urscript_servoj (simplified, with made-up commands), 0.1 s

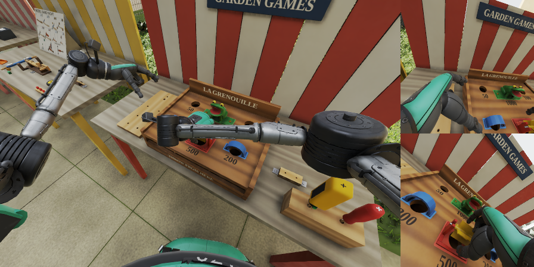R joints 78 2 -96 91 25 -106 108, 482 66 906, 22 -15 -96, 89 -37 26, 39, tips 15 10 124, 15 84 125, 7 43 73, -10 41 64, -22 40 57. L joints 53 41 -21 57 96 -72 -4, 622 295 993, -12 -74 -66, -98 17 -2, 96, tips 15 13 123, 23 -106 124, 6 -106 126, -10 -40 66, -21 -39 60. Torso joints 282. Base. Head 8 45. Camera 118 12 1333, 64 10 -76, 14 -99 -1
right: servoj([1.3550, 0.0421, -1.6748, 1.5848, 0.4372, -1.8568, 1.8779])
right: rq_move(152)
right: set_thumb([0.015, 0.010, 0.124])
right: set_index([0.015, 0.084, 0.125])
right: set_middle([0.007, 0.043, 0.073])
right: set_ring([-0.010, 0.041, 0.064])
right: set_little([-0.022, 0.040, 0.057])
left: servoj([0.9286, 0.7186, -0.3750, 1.0017, 1.6749, -1.2580, -0.0750])
left: rq_move(0)
left: set_thumb([0.015, 0.013, 0.123])
left: set_index([0.023, -0.106, 0.124])
left: set_middle([0.006, -0.106, 0.126])
left: set_ring([-0.010, -0.040, 0.066])
left: set_little([-0.021, -0.039, 0.060])
set_torso([0.282])
set_base([0.000, 0.000, 0.0000])
set_head([0.1400, 0.7783])

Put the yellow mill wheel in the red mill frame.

right: servoj([1.3545, 0.0417, -1.6752, 1.5832, 0.4367, -1.8557, 1.8778])
right: rq_move(151)
right: set_index([0.015, 0.084, 0.126])
right: set_middle([0.007, 0.043, 0.074])
right: set_little([-0.022, 0.040, 0.059])
left: set_index([0.023, -0.106, 0.125])
set_head([0.1403, 0.7756])
